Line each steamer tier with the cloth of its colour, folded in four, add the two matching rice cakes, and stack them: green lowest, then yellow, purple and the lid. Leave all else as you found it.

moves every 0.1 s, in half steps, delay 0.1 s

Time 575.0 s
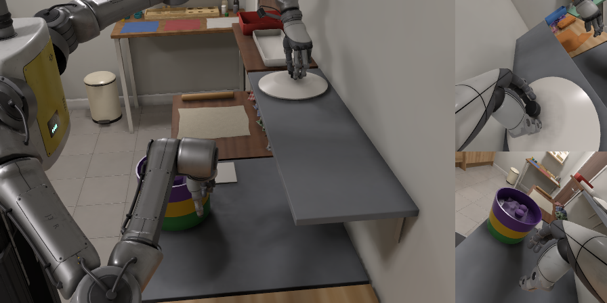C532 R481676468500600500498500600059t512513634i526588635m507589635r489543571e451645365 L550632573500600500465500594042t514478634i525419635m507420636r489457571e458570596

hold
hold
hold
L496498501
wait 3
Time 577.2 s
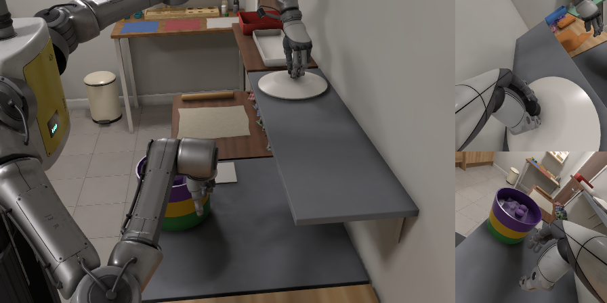C532 R481676468500600500498500600059t512513634i526588635m507589635r489543571e451645365 L550632574500600500465500594025t515471634i526430635m507430635r489456568e458570596

Lt501486497r500500497
Lt501485496i499509498r500500497
Lt501485496m500506498r500499497
Lt501484496r500499497
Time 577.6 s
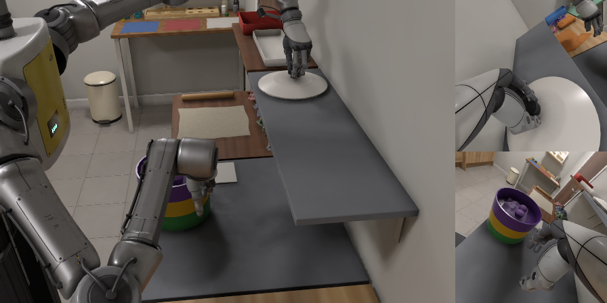C532 R481676468500600500498500600059t512513634i526588635m507589635r489543571e451645365 L550632574500600500465500594024t515470634i526430636m506430634r489456564e458570596

L496492498t501484496i498510497r500499497
L494486497t501483495m500507498r500499498
L492480497t501482495i498511497
L492476497t501481494m500508497r499498499
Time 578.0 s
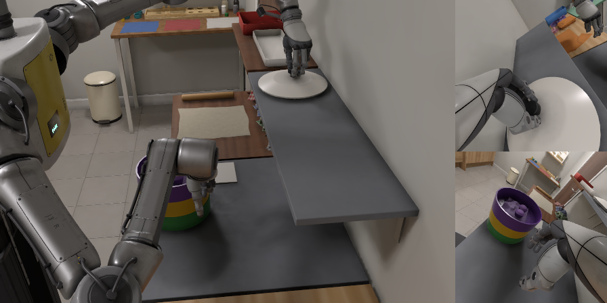C532 R481676468500600500498500600059t512513634i526588635m507589635r489543571e451645365 L549631574500600500465500594024t515470634i526430636m506430635r489455561e458569596

L492474497t501480494i498512497
L493476495t501480494i498512496
L493482495t501480494
L494490497500498500500t501480494
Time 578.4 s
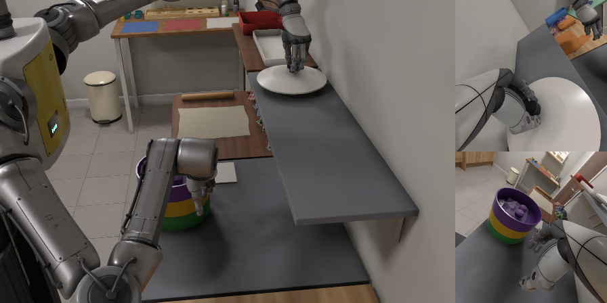C532 R481676468500600500498500600059t512513634i526588635m507589635r489543571e451645365 L549627573500600500465500594024t515470634i526430636m506431635r488453560e456567597

Lt501480494
Lt501480494
Lt501480494
L482494495500504500500t501480494e500494497
L457492488500508500500t501480494e479484519
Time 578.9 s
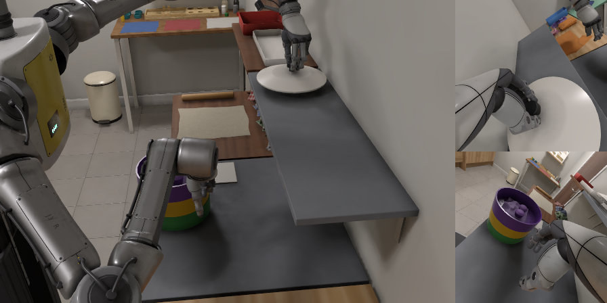C532 R481676468500600499498501600059t512513634i526588635m507589635r489543571e451645365 L548627573500600500464500593024t515470634i526430636m506431635r488453560e456567598

L437490484500512500500t501480494e466480531
L430490482500514500500t500480494
L432492481500514500500t500480494
L437492478500514500500t500480494
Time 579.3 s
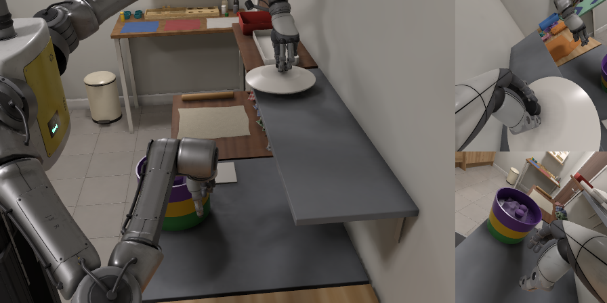C532 R481676468500600500498500600059t512513634i526588635m507589635r489543571e451645365 L538626570500600500471500596024t515470634i526430636m506431635r488453560e448562604

L439494477500514500500t500480494
R499500499 L439494477499514501500t500480494e471488518
L437494478499514501500t500480494e474488516
L439494477499514501500t500480494e475490514
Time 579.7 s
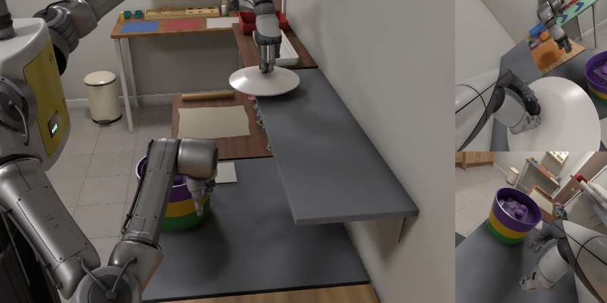C532 R481676468500600500498500600059t512513634i526588635m507589635r489543571e451645365 L525625566500600501481500598024t515470634i526430636m506431635r488453560e440559610

L439496477500514500500t500480494e478494514
L440498476500514500500t500480494e480496513
L440500476499514501500t500480494e478496512
L439500474499514501500t500480494
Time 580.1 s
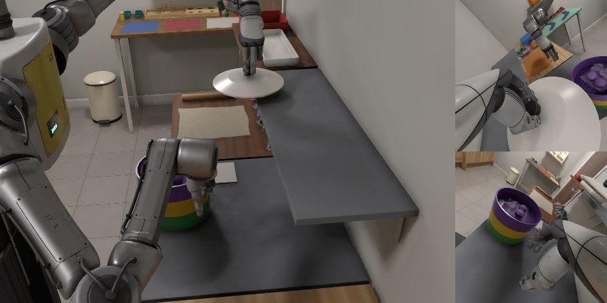C532 R481676468500600500498500600059t512513634i526588635m507589635r489543571e451645365 L513625562501600500491500600024t515470634i526430635m506431635r488453560e433557614

L440500473500514503500t500480494
L439498471501514501500t500480494
L442500472500514500500t500480494
L445502472499514501500t500480494
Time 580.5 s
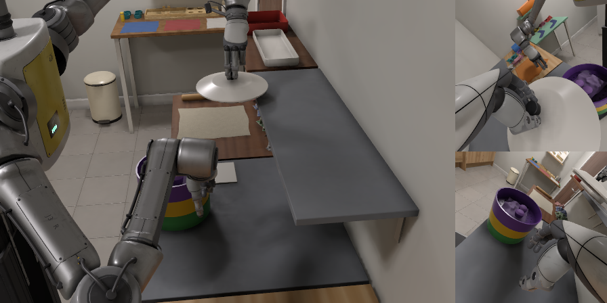C532 R481676468500600500498500600059t512513634i526588635m507589635r489543571e451645365 L501626557500600501501499600024t515470634i526430635m506431635r488453560e428556617

L450504472499514501500t499480494e496496501
L456504472500514500500t499480494e500494497
L462510473500514500500t499480494e506500497
L465520473499516501500t499480494e513508496
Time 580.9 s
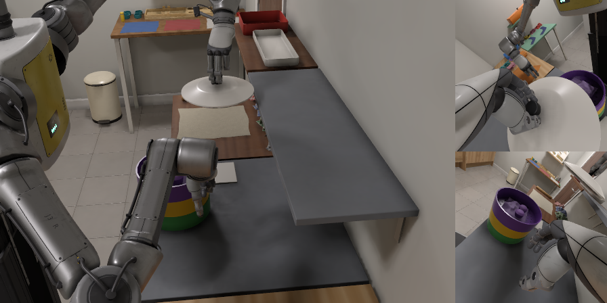C532 R481676468500600499498501600059t512513634i526588635m507589635r489543571e451645365 L491627551501600500512500599024t515470634i526430635m506431635r488453560e424555619

L469530472499516501500t499480494
L473544473500516500500t499480494
L476554473500516500500t499480494
L476558473500516500500t499480494
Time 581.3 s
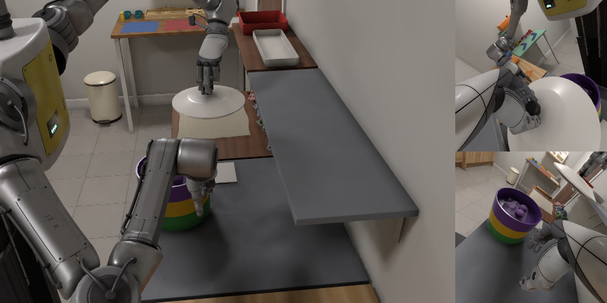C532 R481676468500600499498501600059t512513634i526588635m507589635r489543571e451645365 L484634546500600500523500597024t515470634i526430635m506431635r488453560e427557618

L474556475500514500500t499480494e532520487
L473552473500514500500t499480494e532520487
L472544474500514500500t499480494e526518490
L467538476500510500500t499480494e520516493
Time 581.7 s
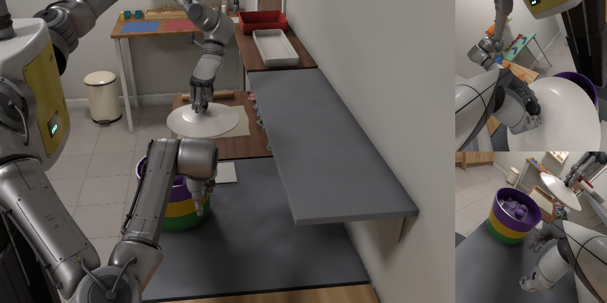C532 R481676468500600499498501600059t512513634i526588635m507589635r489543571e451645365 L480646540500600500533500594024t515470634i526430635m506431635r488453560e433561616

L466534477500506500500t499480494e514512495
L463532477500504500500t499480494e513512496
L461530478499504499500t499480494e512512495
L461528478499504499500t499480494
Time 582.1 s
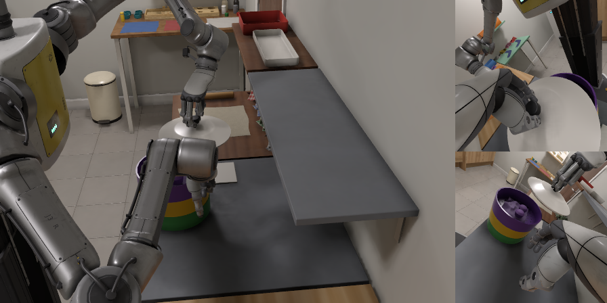C532 R481676468500600499498501600059t512513634i526588635m507589635r489543571e451645365 L473655535500600500539500592024t515470634i526430635m506431635r488453560e436564615

L463526480500504500500t498480494
L464524481500506500500t498480494
L465520483t498480494
L468518483500504500500t498480494
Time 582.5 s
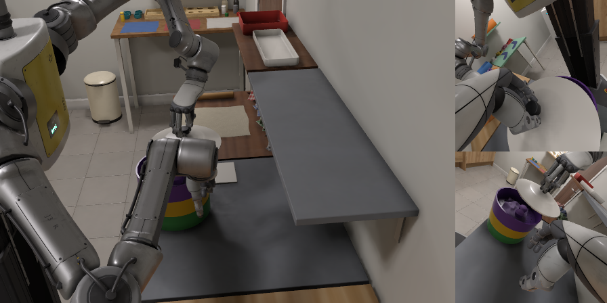C532 R481676468500600500498500600059t512513634i526588635m507589635r489543571e451645365 L466661531500600500542500591024t515470634i526430635m506431635r488453560e438566615

L471516486500504500500t498480494
L474514489t498480494
L476510489t498480494e507502496
L479508489t498480494e510500491
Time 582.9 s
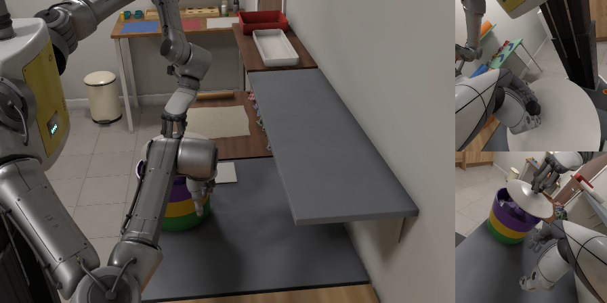C532 R481676468500600500498500600059t512513634i526588635m507589635r489543571e451645365 L460665529500600500544500590024t515470634i526430635m506431635r488453560e439568614

L479508492t498480494
L482506492t498480494
L485504495t498480494
Lt498480494
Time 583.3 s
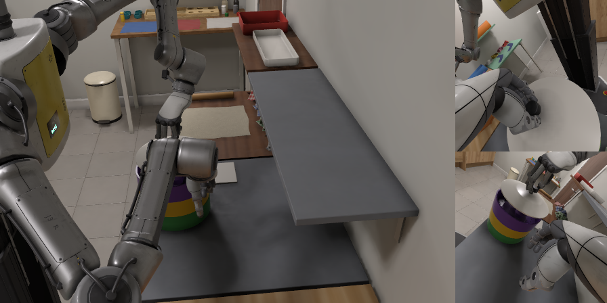C532 R481676468500600500498500600059t512513634i526588635m507589635r489543571e451645365 L456667527500600500544500590024t515470634i526430635m506431635r488453560e440567613

Lt498480494
Lt498480494
Lt498480494
Lt497480494
